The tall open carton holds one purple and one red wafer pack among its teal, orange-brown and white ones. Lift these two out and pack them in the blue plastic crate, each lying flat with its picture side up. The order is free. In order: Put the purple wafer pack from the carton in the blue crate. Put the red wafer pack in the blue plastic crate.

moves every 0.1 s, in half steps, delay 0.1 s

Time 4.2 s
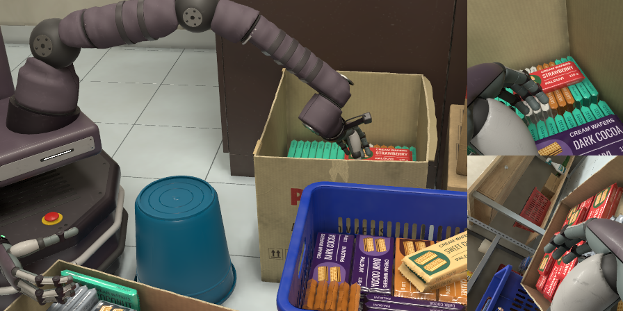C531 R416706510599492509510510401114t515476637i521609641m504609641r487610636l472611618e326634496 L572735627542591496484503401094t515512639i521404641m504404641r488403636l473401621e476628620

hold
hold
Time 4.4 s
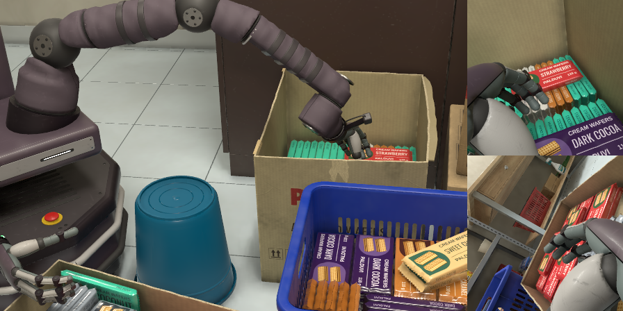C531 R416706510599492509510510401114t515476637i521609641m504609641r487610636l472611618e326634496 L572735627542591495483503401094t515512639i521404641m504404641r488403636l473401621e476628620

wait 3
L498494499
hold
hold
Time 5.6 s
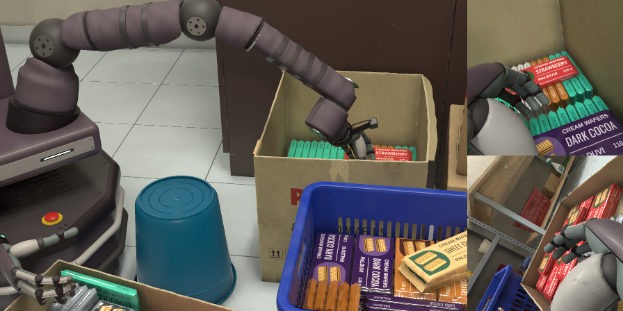C531 R416706510599492509510510401114t515476637i521609641m504609641r487610636l472611618e326634496 L576740626540592494483501401085t515506640i521407641m504405641r488404636l473403621e477633622

L534576497
L517566499t500502500
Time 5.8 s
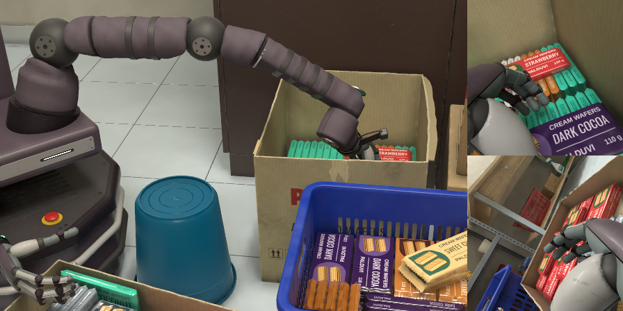C531 R416706510599492509510510401114t515476637i521609641m504609641r487610636l472611618e326634496 L580747626537593494482500402089t515510640i521406641m504405641r488404636l473403621e479646623

L505544499
hold
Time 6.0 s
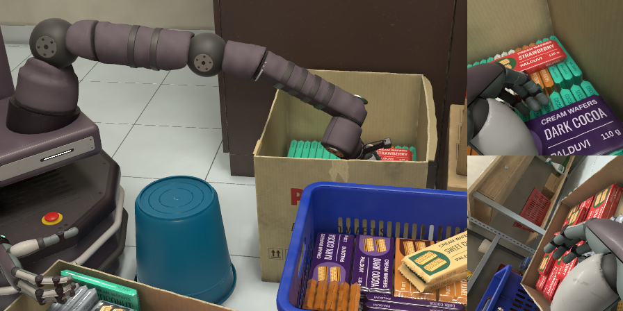C531 R416706510599492509510510401114t515476637i521609641m504609641r487610636l472611618e326634496 L582753626537593494482500402090t515511639i521406641m504405641r488404636l473403621e479656624

hold
hold
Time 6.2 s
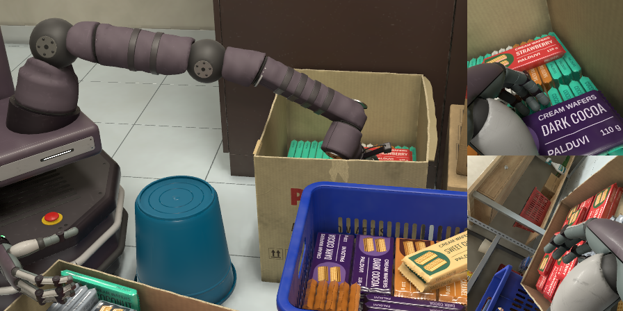C531 R416706510599492509510510401114t515476637i521609641m504609641r487610636l472611618e326634496 L582755625537593493482500402090t515511640i521406641m504405641r488404636l473403621e479660624

L499496502
hold
hold
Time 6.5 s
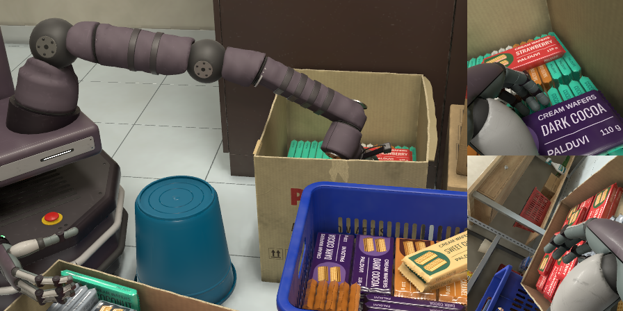C531 R416706510599492509510510401114t515476637i521609641m504609641r487610636l472611618e326634496 L582755626537593493482500402090t515511640i521406641m504405641r488404636l473403621e479660624

Lt500495500i500505500m500505500r500505500l500504500
hold
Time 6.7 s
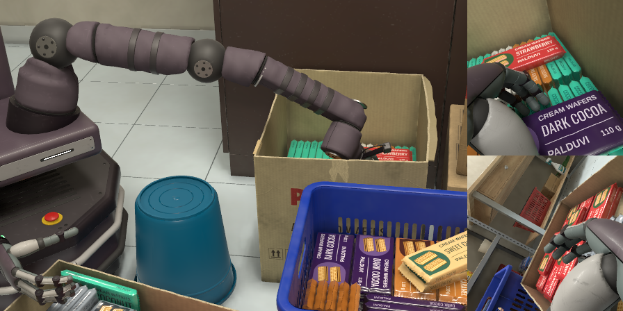C531 R416706510599492509510510401114t515476637i521609641m504609641r487610636l472611618e326634496 L582755626537593493482500402090t515511640i521406641m504405641r488405636l473403621e479659624

Li500505500m500505500r500505500l500504500
Lt500496500i500505500m500505500r500505500l500504500
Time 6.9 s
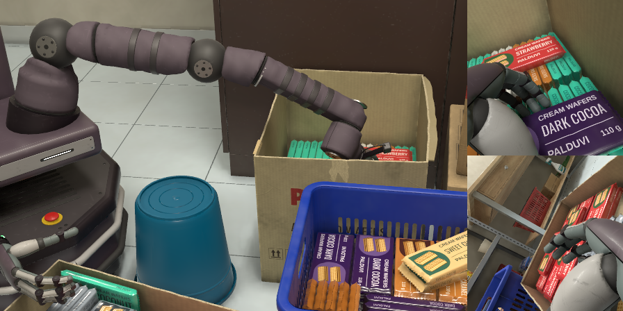C531 R416706510599492509510510401114t515476637i521609641m504609641r487610636l472611618e326634496 L582755626537593493482500402081t515506640i521410641m504410641r488409636l473406621e479659624

Lt500496500i500505500m500505500r500505500l500504500
Lt500496500i500505500m500505500r500505500l500504500
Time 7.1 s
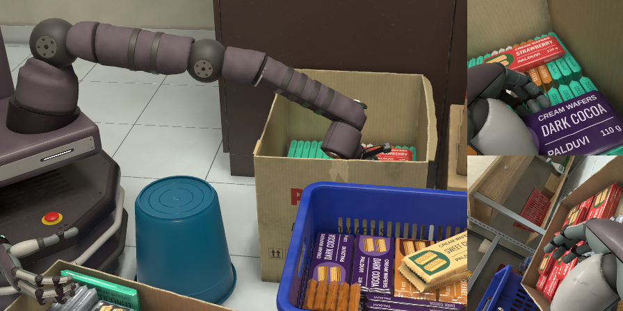C531 R416706510599492509510510401114t515476637i521609641m504609641r487610636l472611618e326634496 L582755626537593493482500402077t515505640i521413641m504412641r488412636l473409621e479659624

Lt500499500i500501500m500500499r500506500l500506500
Lt500494501i500502500m500501500
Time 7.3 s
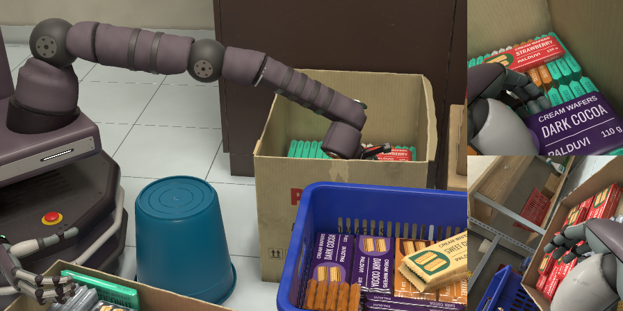C531 R416706510599492509510510401114t515476637i521609641m504609641r487610636l472611618e326634496 L582755626537593493482500402075t515504640i521414641m504414641r488414636l473411621e479659624

Lt500489501i500504500m500502500r500501500
Lt500485501i500507500m500503500r500502500
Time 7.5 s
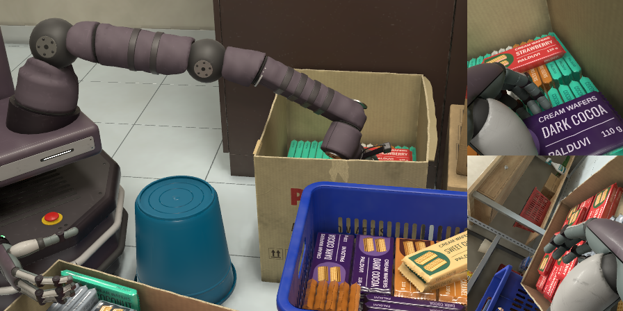C531 R416706510599492509510510401114t515476637i521609641m504609641r487610636l472611618e326634496 L582755626537593493482500402075t515504640i521415641m504414640r487416636l473415621e479659624

L497480501t500487500
L492448502t500487500i500508499m500504499l500502500
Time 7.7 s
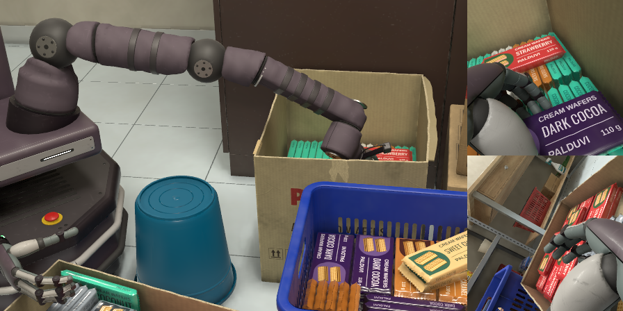C531 R416706510599492509510510401114t515476637i521609641m504609641r487610636l472611618e326634496 L582755626537593493482500402072t515502640i521415641m504415641r487415636l473415621e479659624

L486414501498504499500m500505499r500503499l500503500e502384497
R497498501 L477390500494510499500e495348504
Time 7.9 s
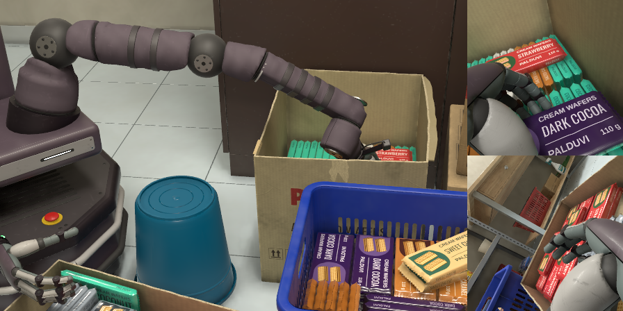C531 R416706510599492509510510401114t515476637i521609641m504609641r487610636l472611618e326634496 L581751626537593493482500402070t515501640i521416641m504415640r487415636l473416621e479656624

L469378498489518498500r500503500l499500500e485332514
L462372498483526497500m500503500
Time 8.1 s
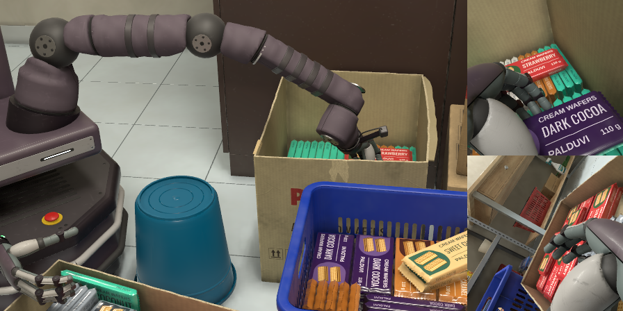C531 R416706510599492509510510401114t515476637i521609641m504609641r487610636l472611618e326634496 L579742625538592491479499402070t516501640i521416640m504416640r487416636l473417621e479644624

L457368493480532495500
L455368494477536496500
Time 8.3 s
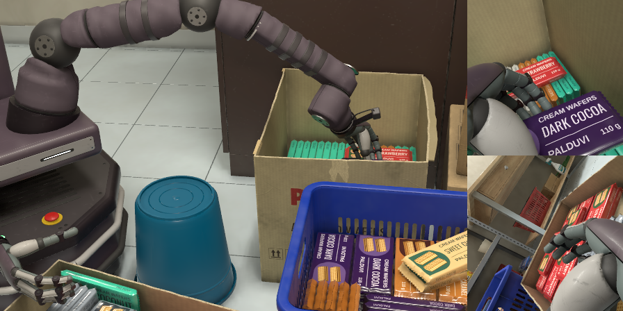C531 R416706511599492509510510401114t515476637i521609641m504609641r487610636l472611618e326634496 L576732625538591483472494404070t516501640i521416640m504416640r487416636l472416621e477630626

L453370486478538494500
L456374476480540495500
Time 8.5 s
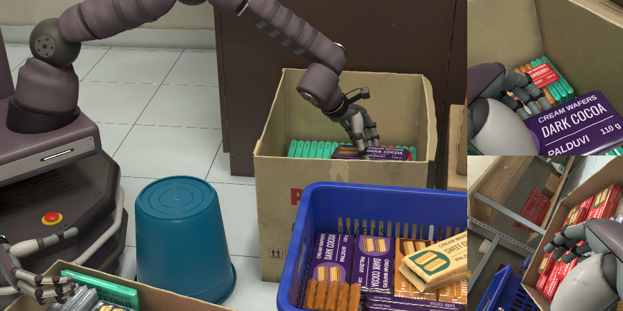C531 R416706511599492509510510401114t515476637i521609641m504609641r487610636l472611618e326634496 L573721624537589474462489408069t516501640i521416640m504416640r487416636l472416621e473616631

L459380456483542494500
L463392441487544494500
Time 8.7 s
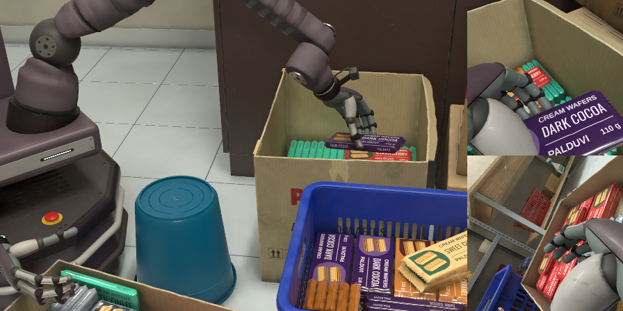C531 R416706511599492509510510401114t515476637i521609641m504609641r487610636l472611618e326634496 L569711621535587465452485414069t516501640i521416640m504416640r487416636l472416621e468606637

L468406422491546495500
L473422405494548494500
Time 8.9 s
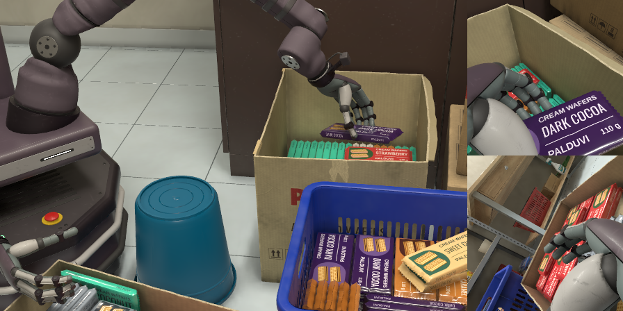C531 R416706511599492509510510401114t515476637i521609641m504609641r487610636l472611618e326635496 L566702616532585457441482421069t516501640i521416640m504416640r487416636l472416621e463599642

L477436391499548495500
L480448378502548492500
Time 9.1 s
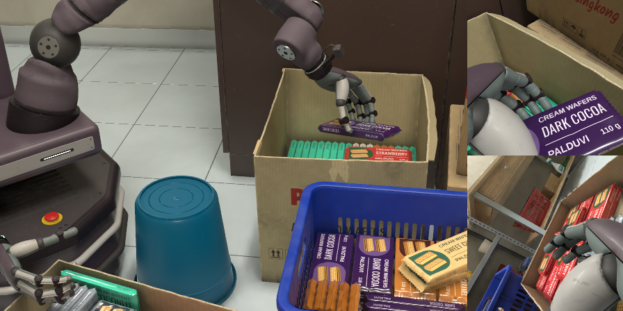C531 R416706511599492509510510401114t515476637i521609641m504609641r487610636l472611618e326634496 L564696607527584452430483430069t516501640i521416640m504416640r487416636l472416621e460595644

L481454372502546492500t498488500r501503499
L483460369503546490500
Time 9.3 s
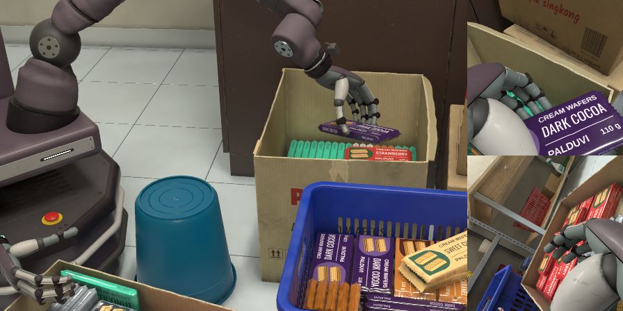C531 R416706511599492509510510401114t515476637i521609641m504609641r487610636l472611618e326634496 L562692597522584450421485440069t516501640i521416640m504416640r487416636l472416621e460594645

L485462370505546491500
L486464368505546491500
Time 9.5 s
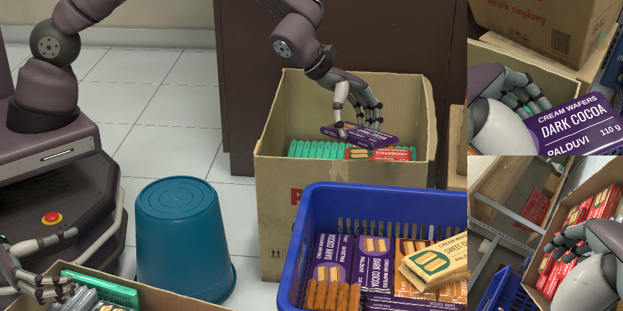C531 R416706511599492509510510401114t515476637i521609641m504609641r487610636l472611618e326634496 L560689586517584448414487451069t514501640i521416640m504416640r488416636l472416621e460594644

L484468367507546492500e522526476
L485476365507546492500
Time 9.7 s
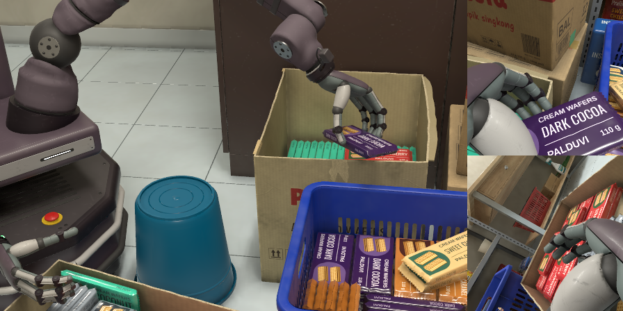C531 R416706511599492509510510401114t515476637i521609641m504609641r487610636l472611618e326634496 L559686575512585448408490463069t514501640i521417640m504416640r488416636l472416621e461596643

L485488365510546492500
L486500363511544493500t501488500r500503500
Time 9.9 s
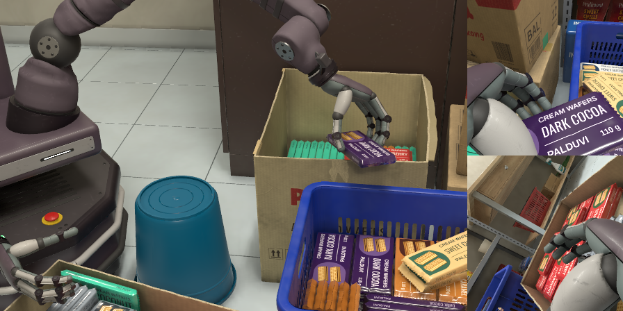C531 R416706511599492509510510401114t515476637i521609641m504609641r487610636l472611618e326634496 L558684564507586449403493475069t514501640i521417640m504416640r488416636l472416621e463598641

L486510363513544494500
L486518363516544493500
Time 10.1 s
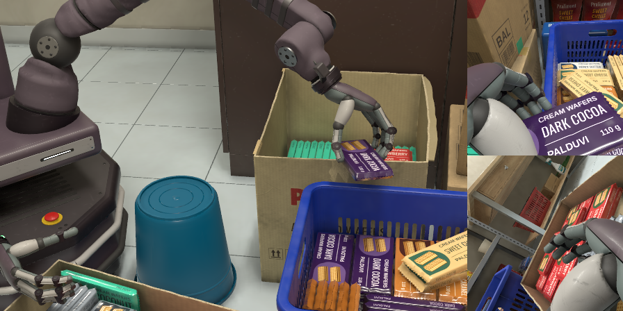C531 R416706511599492509510510401114t515476637i521609641m504609641r487610636l472611618e326634496 L557685553502587451401495488069t515501640i521416640m504416640r488416636l472416621e466603638

L485522365516544493500
L485524365516544493500
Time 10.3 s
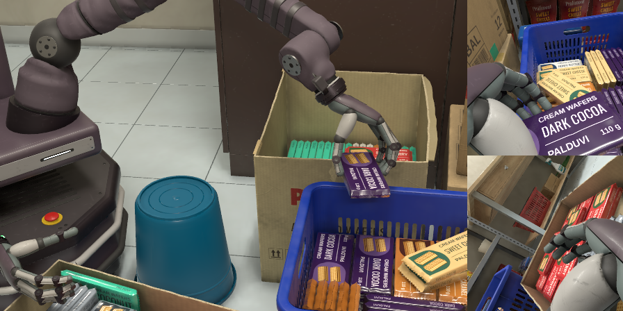C531 R416706511599492509510510401114t515476637i521609641m504609641r487610636l472611618e326634496 L555687542497590456400497500069t515501640i521416640m504416640r488416636l472416621e470609633

L488518388513536494500
L491512429
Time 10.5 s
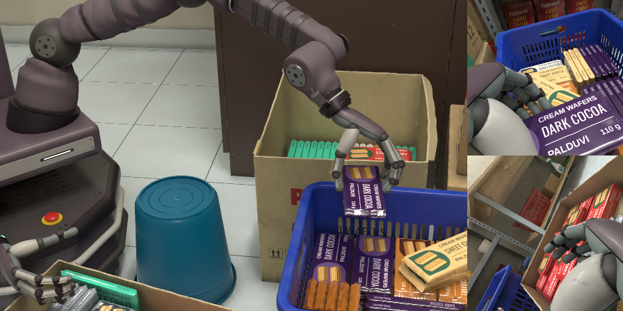C531 R416706511599492509510510401114t515476637i521609641m504609641r487610636l472611618e326634496 L554689530493592460401499513069t515501640i521416640m504416640r488417636l472416621e473616626

hold
hold
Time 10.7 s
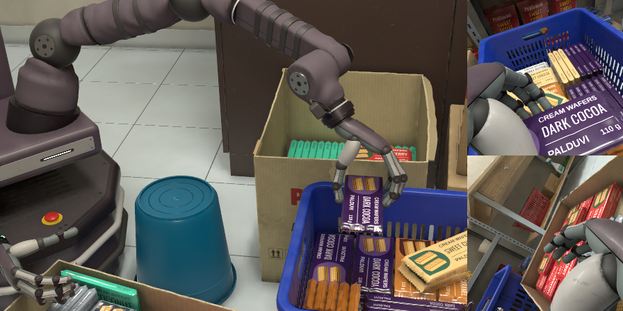C531 R416706511599492509510510401114t515476637i521609641m504609641r487610636l472611618e326634496 L553691525492593463402499519069t515501640i521416640m504416640r488417636l472416621e474622620

hold
hold
L496532523500502500500
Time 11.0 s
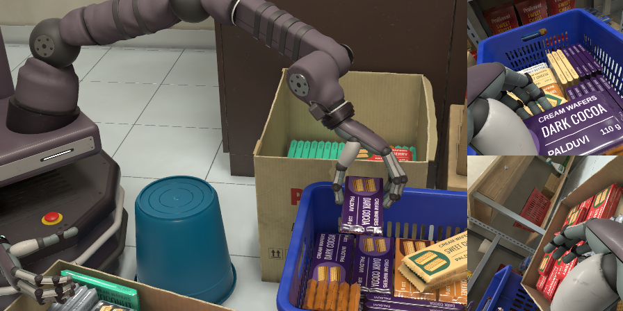C531 R416706511599492509510510401114t515476637i521609641m504609641r487610636l472611618e326634496 L553691524492593463402500519069t515501640i521416640m504416640r488417636l472416621e474622620

L493568543500504500500
L493608543500504500500e514530527
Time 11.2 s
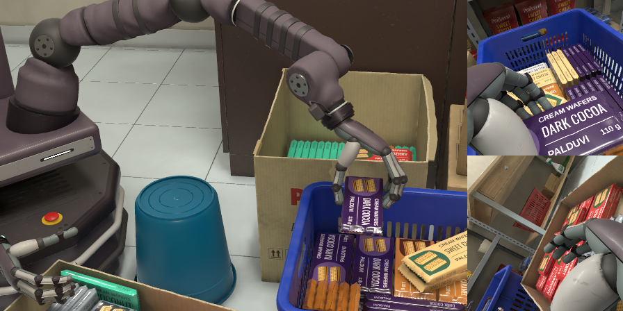C531 R416706511599492509510510401114t515476637i521609641m504609641r487610636l472611618e326634496 L553691525492593463402500519069t515501640i521416640m504416640r488417636l472416621e474622620

L495622527e515548509
L497626510e514562492
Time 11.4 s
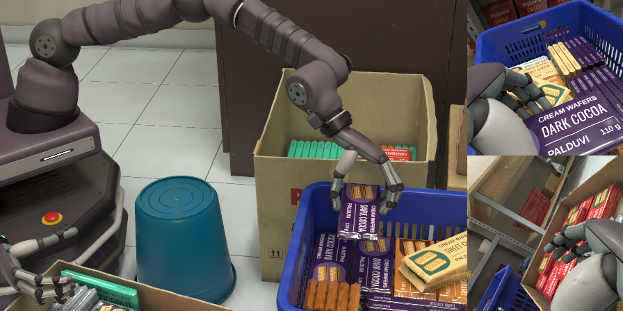C531 R416706511599492509510510401114t515476637i521609641m504609641r487610636l472611618e326634496 L553700529492593463402500521069t515501640i521416640m504416640r488417636l472416621e475624624

L498620503e514570485
L499600502e508560486
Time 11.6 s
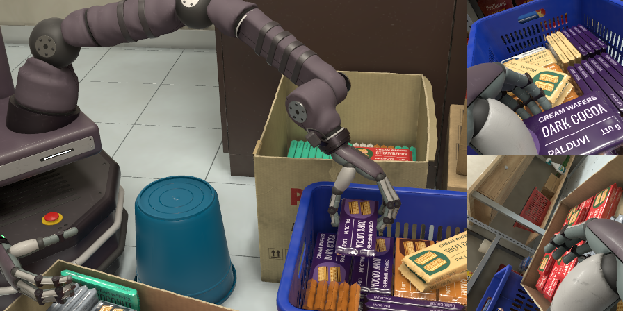C531 R416706510599492509510510401114t515476637i521609641m504609641r487610636l472611618e326634496 L552710530491593463402499521069t515501640i521416640m504416640r488417636l472416621e476629623

L498576499e507550485
L498544499e503532490
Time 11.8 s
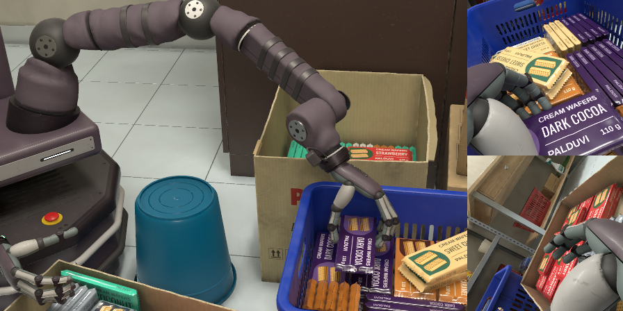C531 R416706511599492509510510401114t515476637i521609641m504609641r487610636l472611618e326634496 L552720530491593463402499521069t515501640i521416640m504416640r488417636l472416621e477634622

Le501516494
L500504500
